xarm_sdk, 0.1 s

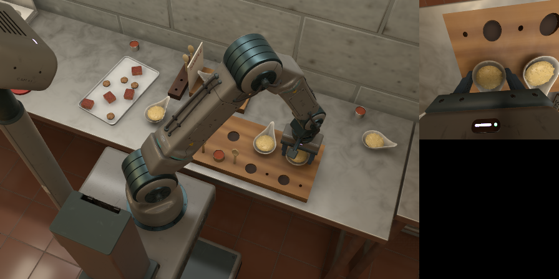R 391 -307 49, 1 -1 -100, 0 100 -1, 71. Base. Camera -364 -349 1279, 49 22 -85, 39 -92 -1
arm.set_servo_cartesian([391.0, -306.5, 48.7, -179.5, 0.3, 179.8])
arm.set_gripper_position(549)
base.move(0.0, 0.0, 0.0)

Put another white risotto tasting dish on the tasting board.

arm.set_servo_cartesian([391.1, -306.6, 48.6, -179.5, 0.4, 179.8])
arm.set_gripper_position(657)
base.move(-0.1, 0.0, 0.0)
